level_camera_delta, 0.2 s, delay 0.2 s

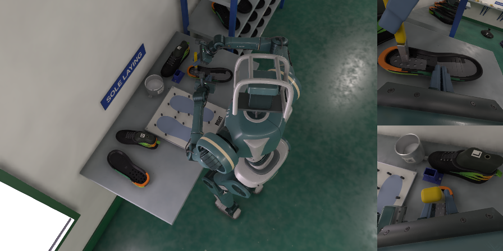R -62 1612 1151, -63 78 -1, -2 0 100, 21. L 16 1683 1092, 26 44 86, 95 1 -30, 2. Base. Camera 1715, -5 90 43, 100 6 0

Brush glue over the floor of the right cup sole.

R569503483499500498479 L500506501499500500504 B500500500
